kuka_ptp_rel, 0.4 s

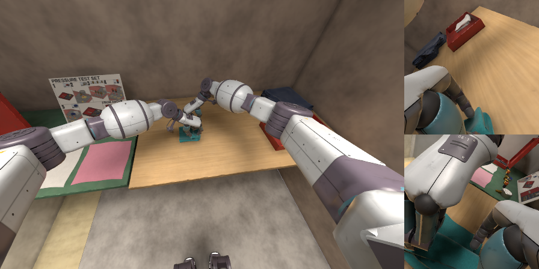R joints 81 20 -76 54 107 -70 -72, 791 -18 60, -9 2 -100, -11 99 2, 26, tips 22 26 153, 22 90 155, 9 54 93. L joints 82 33 -87 89 89 -43 -38, 696 -23 59, 10 -3 -99, -11 99 -4, 13, tips 21 -35 153, 23 -83 154, 9 -54 90. Torso joints 529. Base. Camera 154 -9 700, 64 -7 -77, -12 -99 0

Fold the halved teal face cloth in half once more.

R: PTP_REL {A1 0.75, A2 0.60, A3 0.48, A4 1.72, A5 -0.14, A6 -0.66, A7 2.31}
R: GRIP(26.0)
L: PTP_REL {A1 0.90, A2 0.72, A3 0.62, A4 1.39, A5 0.06, A6 -1.13, A7 0.99}
L: GRIP(25.5)
L: SET_thumb({thumb_x -0.2, thumb_y 9.4, thumb_z 0.0})
L: SET_index({index_x -0.9, index_y -7.6, index_z 0.0})
L: SET_middle({middle_x 0.0, middle_y 0.1, middle_z 2.5})
